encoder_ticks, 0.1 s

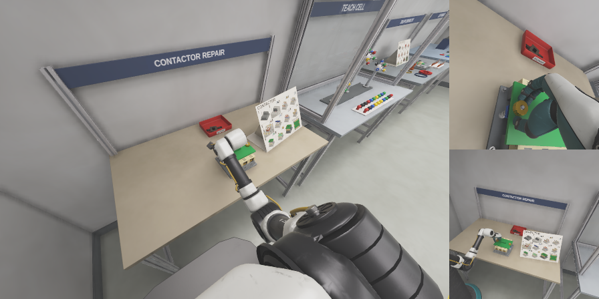R joints 16 13 100 2 -80 17, 516 -330 115, 0 0 -100, 96 -29 0, 28, tips 16 26 124, 24 69 125, 6 69 125, -10 43 56, -22 42 51. Torso joints 455. Base. Head -32 46. Camera 60 -46 709, 59 -36 -72, -52 -85 0
2231,2195,3183,2071,1133,2244,28,16,26,124,24,69,125,6,69,125,-10,43,56,-22,42,51,455,0,0,2048,1690,2570

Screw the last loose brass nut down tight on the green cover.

2233,2314,3180,2393,1158,1956,28,16,26,124,24,68,125,6,68,125,-10,43,56,-22,42,50,455,0,0,2048,1690,2570
